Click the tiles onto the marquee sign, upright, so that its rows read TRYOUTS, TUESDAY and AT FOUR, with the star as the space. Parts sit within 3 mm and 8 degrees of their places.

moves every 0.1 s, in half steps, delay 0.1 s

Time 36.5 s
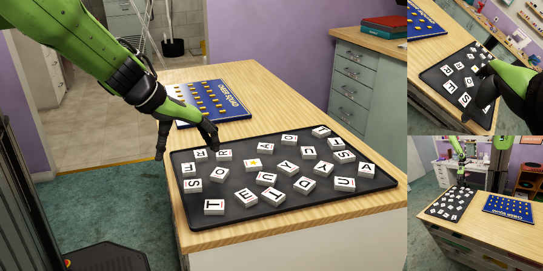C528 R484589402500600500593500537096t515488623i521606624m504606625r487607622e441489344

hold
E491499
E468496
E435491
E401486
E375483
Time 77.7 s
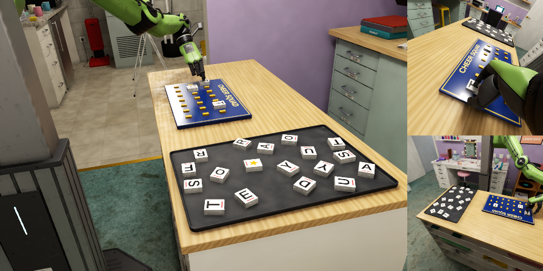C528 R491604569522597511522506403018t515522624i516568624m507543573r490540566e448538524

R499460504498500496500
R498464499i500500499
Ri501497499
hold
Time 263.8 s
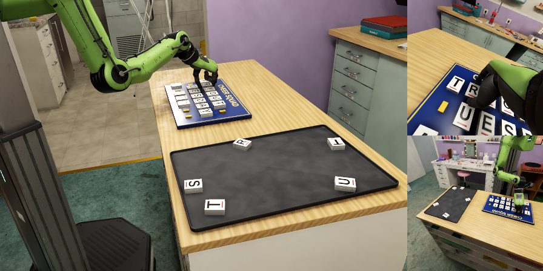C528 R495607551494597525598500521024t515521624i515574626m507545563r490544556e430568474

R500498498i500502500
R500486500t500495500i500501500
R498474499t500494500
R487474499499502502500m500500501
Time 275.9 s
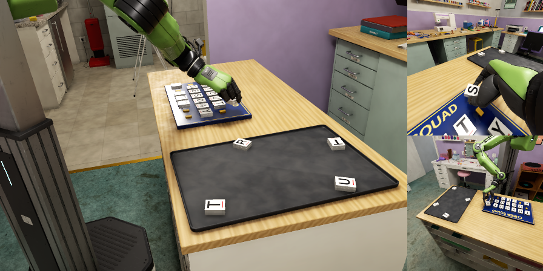C528 R516598492543585529565493424016t515526624i515568625m507545564r490542556e465520437

hold
R498498498500514498500
R496496494502528496500
R490496496502534496500
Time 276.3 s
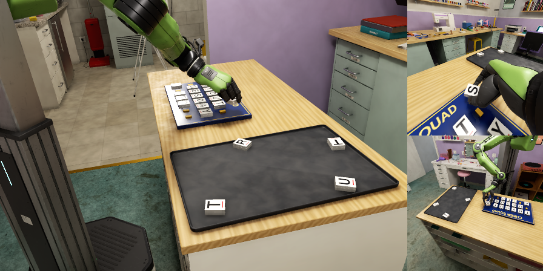C528 R516598491546585526560493420016t515526624i515568625m507545564r490542556e463525437

R484496499500534498500
R478498503500534500500
R472500509502534502500
R466502515502532506500
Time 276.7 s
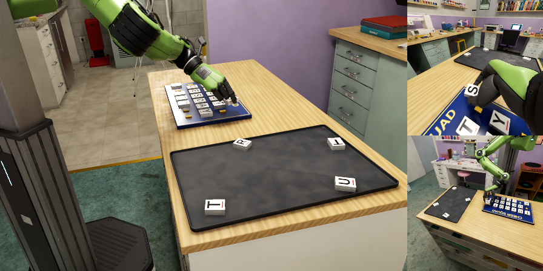C528 R513597491551584516540493409016t515526624i515568625m507545564r490542556e459534441

R465502517500530508500
R476502511500520506500
R492500504
hold
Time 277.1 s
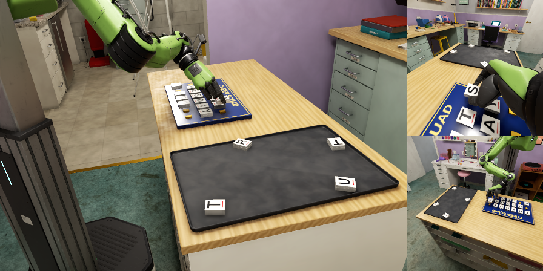C528 R506598493550586506521495402016t515526624i515568625m507545564r490542556e454545448

hold
hold
hold
R500500502
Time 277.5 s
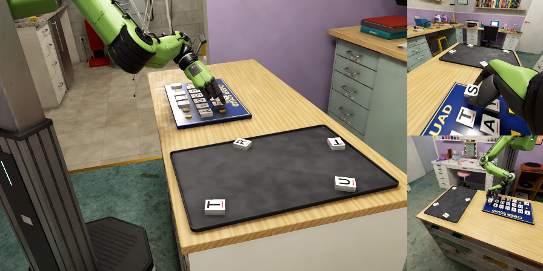C528 R507598493550586506521495402016t515526624i515568625m507545564r490542556e454545448

hold
hold
hold
R500514500504500500500
R500530498506500502500
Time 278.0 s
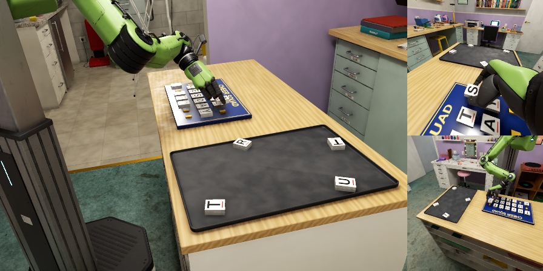C528 R507598493550586506521495402016t515526624i515568625m507545564r490542556e454545448

R500532498504500504500
R500524500502500504500
R502516502500500504500
R500512502t500505500i501494499
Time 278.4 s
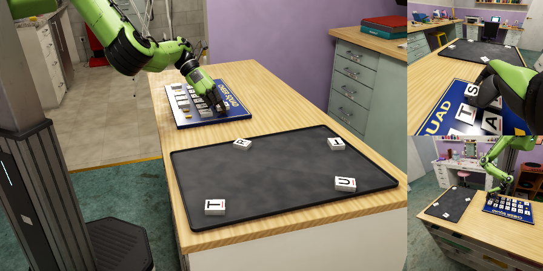C528 R507604493548587509521498402016t515526624i515568625m507545564r490542556e452546448

R500512500500500502500t500502500i500498500
R500510498t500499500i500501500
R500506500t500498500i500502500
R500502500500500500500i500502500
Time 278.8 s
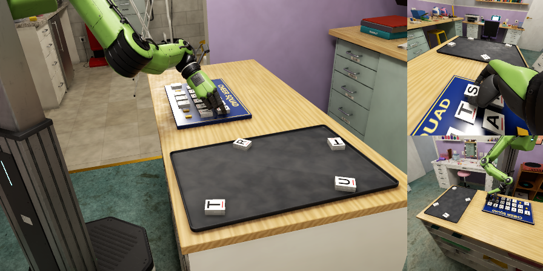C528 R507606493547588509521499402017t515525624i515569626m507545564r490542556e451547449

Rt500498500
R500498500
R500488500500500498500
R500476502500500496500t499497500
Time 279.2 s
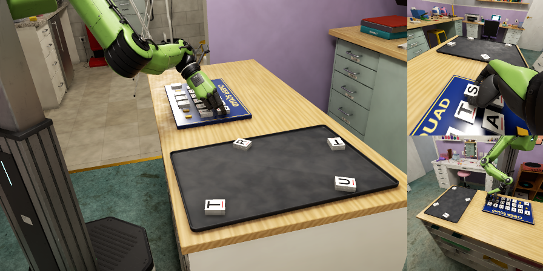C528 R507607493547588509521499402018t516525624i515571626m507545564r490542556e451548449

R496476510502498496500t499499500i500501500m500500501
R493484518504496500500m500499505r500499505
R493494524506496502500m500500506r500498506
R493502526508496502500m500500506r500498506
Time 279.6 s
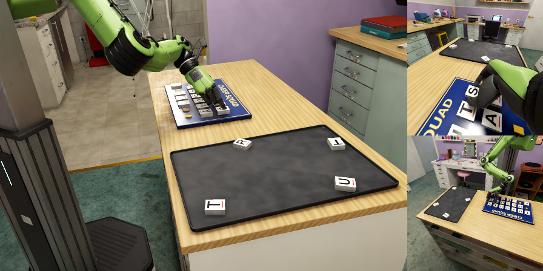C528 R506602495548587511522500402021t515522624i515572626m507545566r490542557e452546449

R497514516508498502500t500499500m500499505r500499505
R498522504506500502500
R498526500504500504500m500500502
R502534500
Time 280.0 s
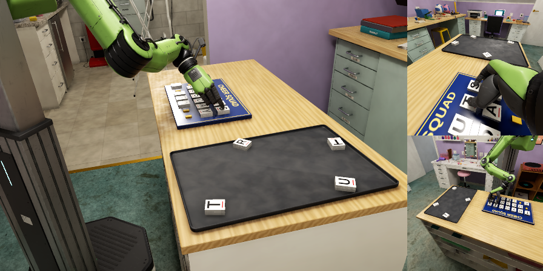C528 R505603499548587515523504403020t515522624i516572625m507543573r490540565e451548450

R504534500
R504528502
R504516504502500502500i496502501
R502498506500500500500
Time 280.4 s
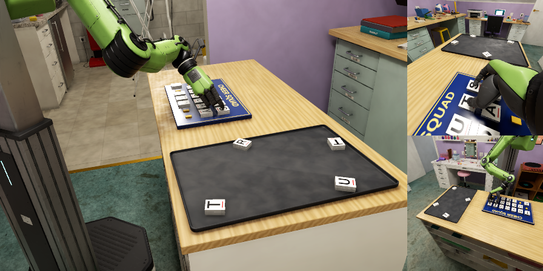C528 R505604498547587515524504403021t515521624i518570625m507544573r490540565e451548449

R502476506498500498500i496503501
R498460504496500494500
R494468502i501500500m499500501r500500501
hold
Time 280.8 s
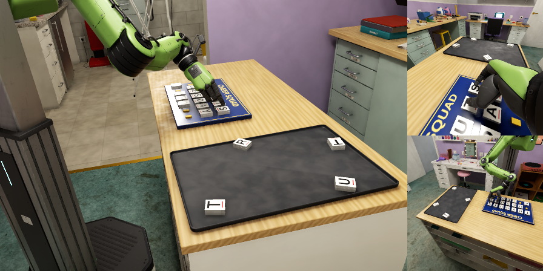C528 R506599499549586514524502403022t515521624i514573626m507544573r490540565e453547449

hold
hold
hold
hold
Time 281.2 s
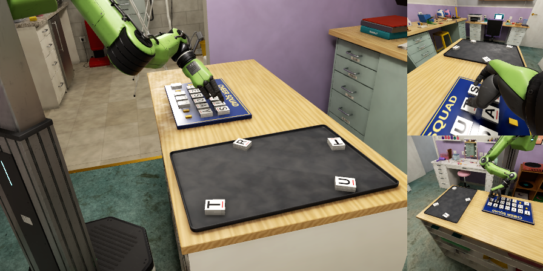C528 R505598499549586514524502403022t515521624i515572626m506544574r490540566e453546449

B500500497
B500500488
B500500475
B500500461
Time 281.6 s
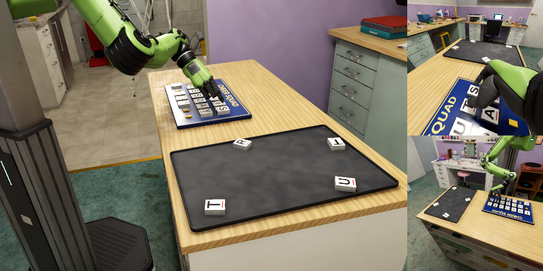C528 R505598497550586513523502403022t515521624i515572626m506544574r490540566e453546448

B500500449
B500500439
R500500498 B500500432
R500500498 B500500427
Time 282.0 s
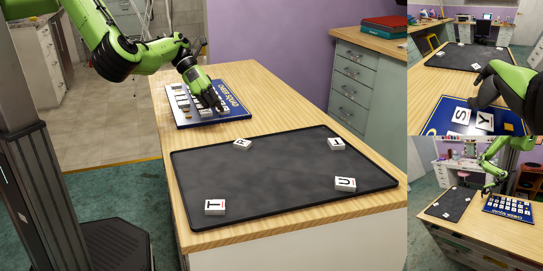C528 R504598476551586506509502400022t515521624i515572626m506544574r490540566e445546435

B500500425
B500500424
B500500426
B500500431
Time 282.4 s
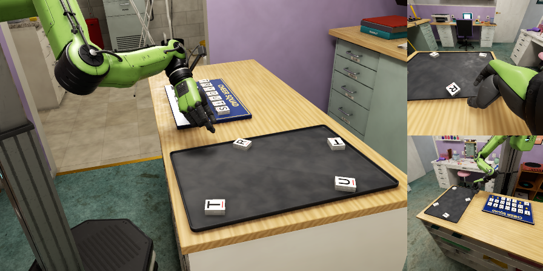C528 R496598441551586493484502401022t515521624i515572626m506544574r490540566e426546414

B500500438
B500500448
B500500459
B500500471
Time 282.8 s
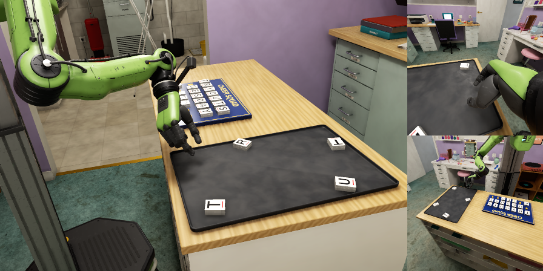C528 R486598420549586485468502405022t515521624i515572626m506544574r490540566e415546406

R501498502 B500500484
R502498503
hold
hold
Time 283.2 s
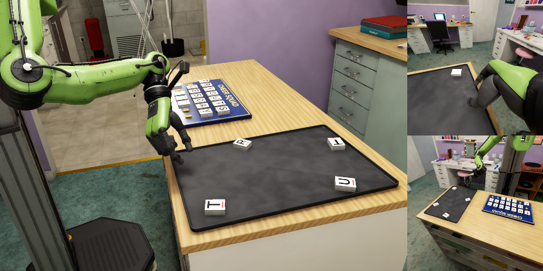C528 R482598413548586482463502407022t515521624i515572626m506544574r490540566e410546403

hold
hold
R530500477491496512500t500498500i500501499
R559498455484494525500
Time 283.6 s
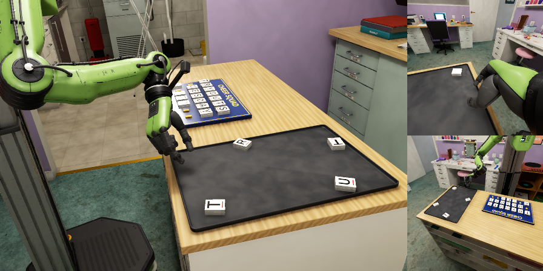C528 R482598413547586482463501407022t515521624i515572626m506544574r490540566e412546404

R567498446483494531500
R556500445487496533500
R543498444490496533500
R533496447494498535500
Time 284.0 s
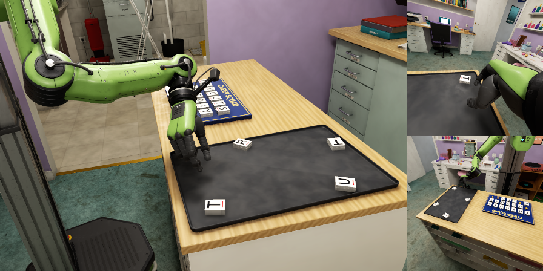C528 R494598403530592475468485406024t515520624i515573625m506544574r490540566e422546408

R523498452497498535500
R517502457500498536500
R512502460503500533500
R509502465506500534500
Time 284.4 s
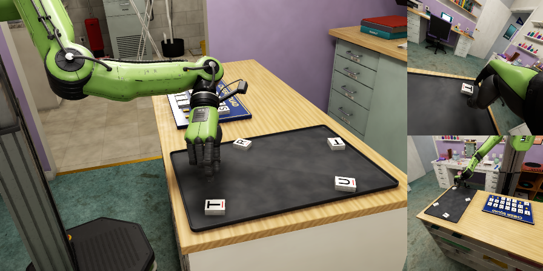C528 R499598392505596472475475407024t515520624i515573625m506544574r490540566e431545412

R504498469508500534500
R501496472510500533500
R498494474513498533500
R493496478514498532500
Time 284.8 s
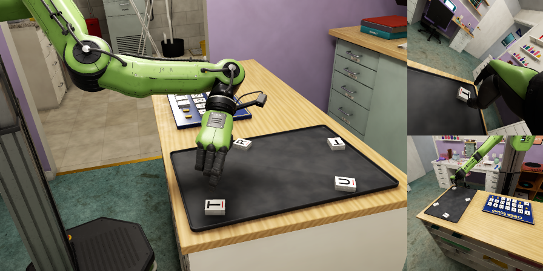C528 R499598385481596478481475405024t515520624i515573625m506544574r490540566e440543416

R491498485516498531500
R487500490518498529500
R485500494519498528500
R483502498520498525500
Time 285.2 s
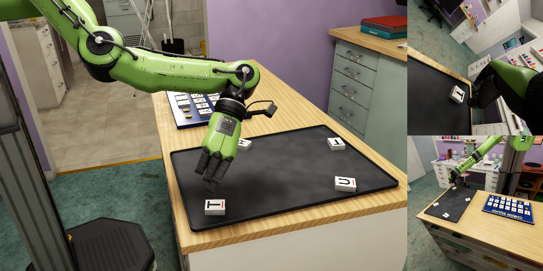C528 R496598382459590490488483402024t515520624i515573625m506544574r490540566e447539419

R488500501512500516500
R496500501505500506500
hold
hold
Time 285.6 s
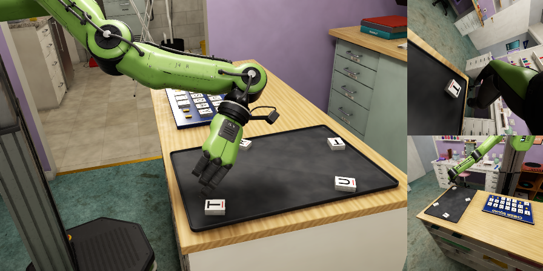C528 R494598382447585498490491401024t515520624i515573625m506544574r490540566e451537421

hold
hold
hold
R499500498
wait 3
R513512500504498495500
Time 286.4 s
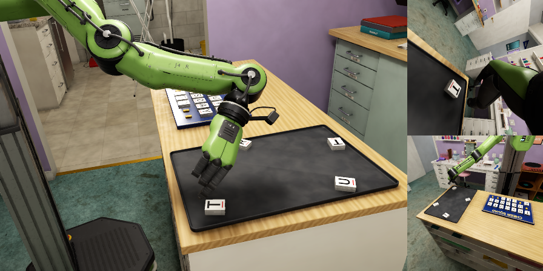C528 R493598382447585498490491401024t515520624i515573625m506544574r490540566e451537421

R527526499509496488500
R528534501509496485500
R521534501507498490500
R510532500504498492500
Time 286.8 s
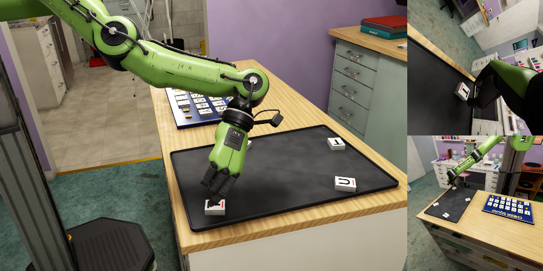C528 R498604382454589501492497400024t515520624i515573625m506544574r490540566e454536424

R502528499502498493500t500504500i499498500
R500524500t500505500i499497500
R500518500502500496500
R500512500t500504500i500497500
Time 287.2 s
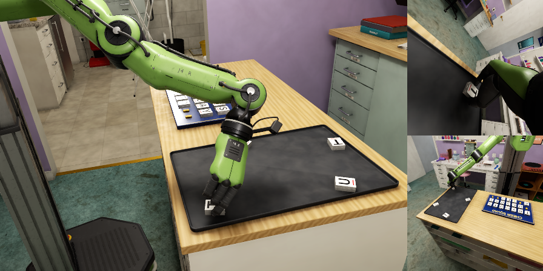C528 R499609382458591503493500400020t515523624i515572625m506544574r490540566e455536426

R500504500t500503500i500496500
Rt500503500
Rt501500500i500501500
R500492500498500501500t501506499i501495499m500500499r500500499
R500484500498500504500t502512497i502488497m500500497r500500497
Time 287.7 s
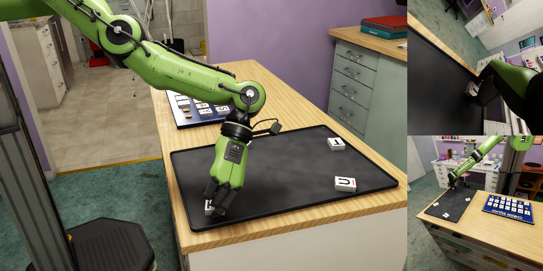C528 R499610382458591503492500400017t515525624i515570625m506544574r490540566e456536427

R500470500498500504500t501516496i502483496
R501460502498502507500m500500497r500500497
R501452502496502508500t501516496i502484496m500500497r500500497
R500452500495502506500m500500497
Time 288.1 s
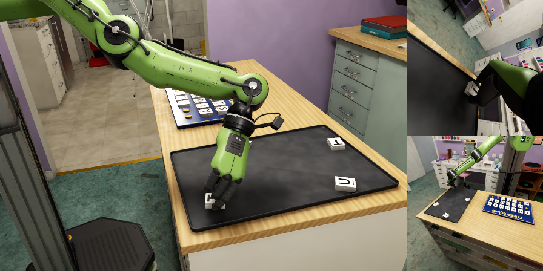C528 R499605382455589502492498400014t515527624i515568625m506544571r490540563e455535425

R498468501m500500497r500500497
Rm500500497r500501497
hold
R500500500m500500497r500501498
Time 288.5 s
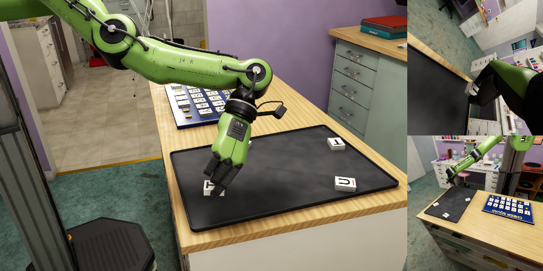C528 R499598382453588501491496400014t515527624i516568625m506544567r490540559e454535423

hold
Rm501501497r500501498 B500500505
B500500514
B500500525
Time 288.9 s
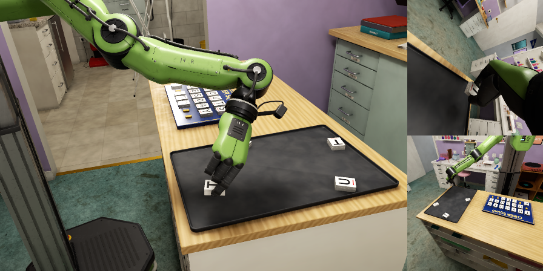C528 R500598383453588500492496400015t515527624i516568625m506545563r490542557e454535423

Rr500501499 B500500535
R501500504 B500500544
B500500553
R499498503 B500500560
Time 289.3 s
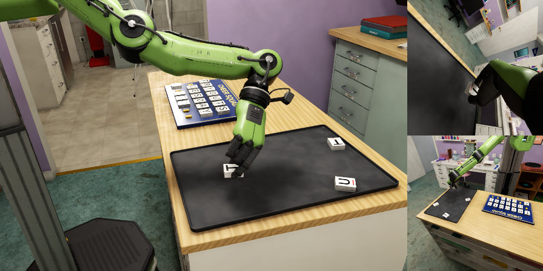C528 R511598399453588495503496400015t515527624i516568625m507545563r490543556e461535433

R499498503 B500500566
B500500572
B500500576
B500500579
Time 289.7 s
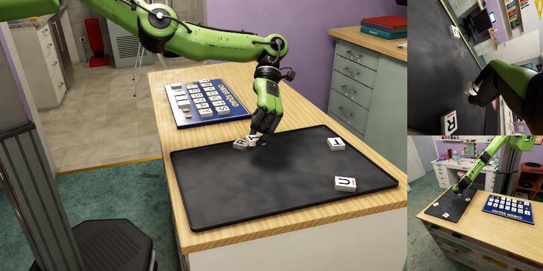C528 R527598432455588486524496403015t515527624i516568625m507545563r490543556e470535453

R501500502 B500500581
B500500581
B500500580
B500500578
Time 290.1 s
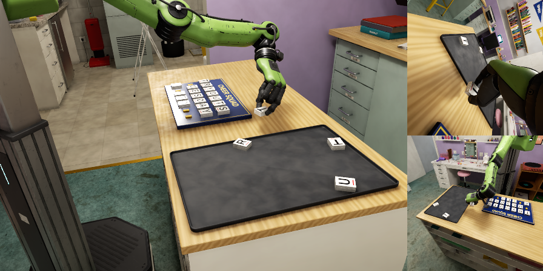C528 R537598479461588474549496413015t515527624i516568625m507545563r490543556e477535487

B500500575
B500500570
B500500564
B500500557
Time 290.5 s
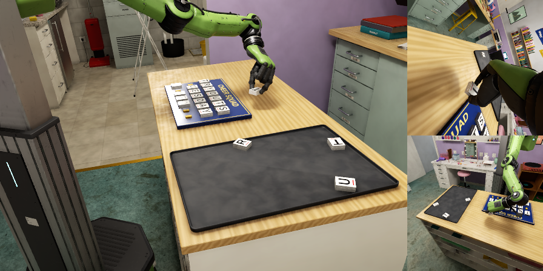C528 R537598513466588467564496424015t515527624i516568625m507545563r490543556e476535507

R500498498 B500500549
B500500540
R500500498 B500500530
R501500498 B500500520
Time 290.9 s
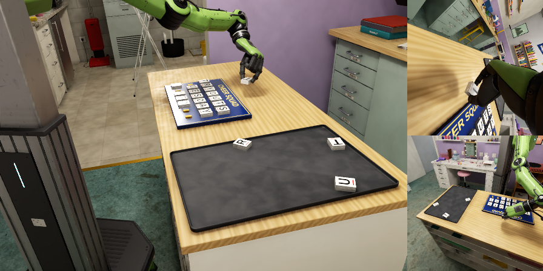C528 R532598538472588462575496434015t515527624i516568625m507545563r490543556e472535526

B500500511
R501500496
hold
hold
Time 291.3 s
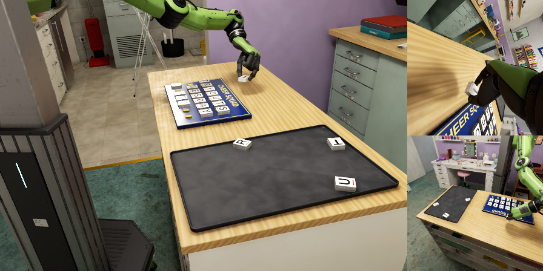C528 R531598541472588462576496435015t515527624i516568625m507545563r490543556e472535528

hold
R503498499501498498500
R523494493500486494500
R548488488500468487500
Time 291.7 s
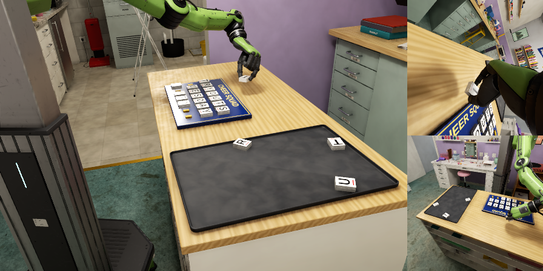C528 R532598541474588461577495437015t515527624i516568625m507545563r490543556e472535528

R566478489500452481500
R572472497498438479500
R562466511494432479500
R541466523493430483500
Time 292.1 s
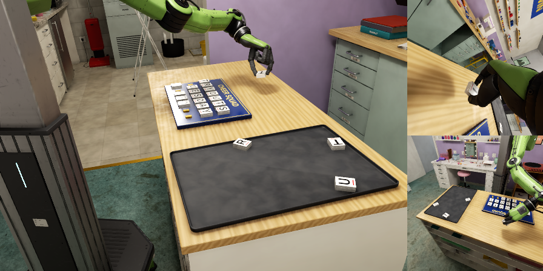C528 R547593539502589455594483470015t515527624i516568625m507545563r490543556e474536515

R520470536490430486500
R502476542488430490500
R481482549487430494500
R463490553487430496500
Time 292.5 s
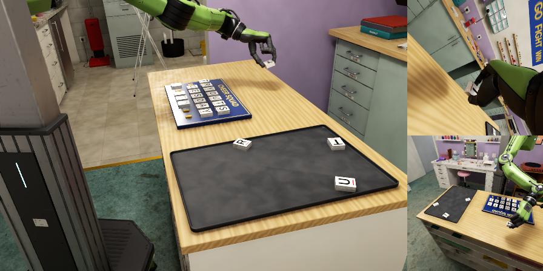C528 R552587547534584457594474523015t515527624i516568625m507545563r490543556e478532500

R443500556485430500500t503516495
R427508553482430503500
R408516547482430505500
R393524540482432509500
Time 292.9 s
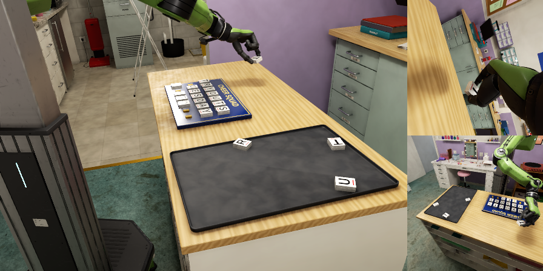C528 R539586558553579471568480570015t516527624i516569625m507545563r490543556e481524489

R380530530484434512500
R373532519485438514500
R368530507486442517500t500515496
R368530495486446517500
